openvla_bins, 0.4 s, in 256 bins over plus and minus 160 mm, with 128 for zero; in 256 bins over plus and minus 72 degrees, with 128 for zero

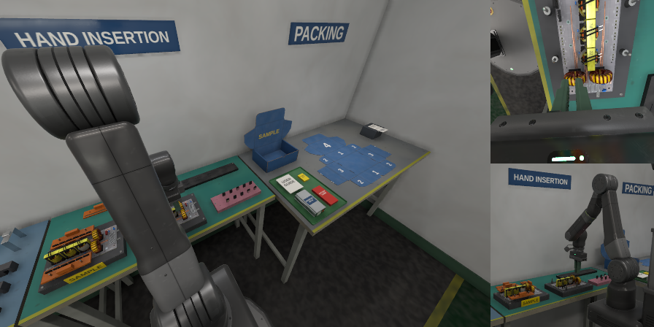R -279 177 712, -1 79 62, -51 -53 67, 9. Base. Camera 701, 0 -79 -62

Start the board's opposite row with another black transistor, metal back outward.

188 100 170 128 128 128 31 128 128 128
